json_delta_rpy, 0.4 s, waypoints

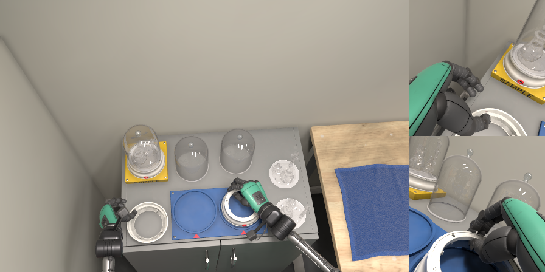R 561 -3 47, 49 39 -78, 81 11 57, 0, tips 15 42 122, 24 53 125, 6 55 124, -10 43 56, -22 41 51. L 579 349 82, 32 -56 -76, -77 -62 13, 36, tips 15 -21 124, 24 -72 125, 6 -72 125, -10 -40 66, -21 -39 59. Camera 136 219 1406, 43 -12 -90, -25 -97 1

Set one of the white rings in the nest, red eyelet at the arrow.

{"right": {"position": {"x": 0.2, "y": 0.1, "z": -3.1}, "rotation": {"roll": 0.0, "pitch": 0.5, "yaw": -1.0}, "thumb": {"thumb_x": 5.0, "thumb_y": 29.4, "thumb_z": -15.2}, "index": {"index_x": -6.5, "index_y": -21.3, "index_z": -11.8}, "middle": {"middle_x": -1.0, "middle_y": -17.5, "middle_z": -10.7}, "ring": {"ring_x": -0.4, "ring_y": -0.5, "ring_z": -0.5}, "little": {"little_x": 0.7, "little_y": -0.9, "little_z": 0.8}}, "left": {"grip": 0.37, "thumb": {"thumb_x": -0.1, "thumb_y": -0.8, "thumb_z": -0.2}, "index": {"index_x": -0.3, "index_y": 0.2, "index_z": -0.1}, "middle": {"middle_x": 0.0, "middle_y": -0.1, "middle_z": 0.0}, "ring": {"ring_x": -0.1, "ring_y": -0.1, "ring_z": -0.5}, "little": {"little_x": -0.3, "little_y": 0.0, "little_z": -0.7}}}
